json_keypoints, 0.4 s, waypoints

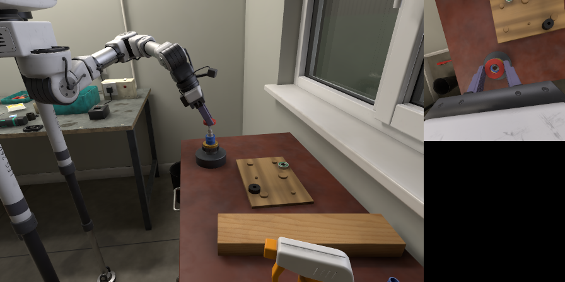R 696 -19 161, 44 -2 -90, -4 -100 0, 40. Base. Camera 616 -787 450, 10 90 -43, 99 -13 -3
{"arm": {"points": [642.8, -17.3, 268.4, 696.8, 10.8, 160.7, 694.5, -49.4, 160.6]}, "base": [0.0, 0.0, 0.000]}

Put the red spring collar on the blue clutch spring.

{"arm": {"points": [643.7, -16.7, 239.7, 697.0, -8.3, 132.0, 696.2, -29.0, 132.0]}}
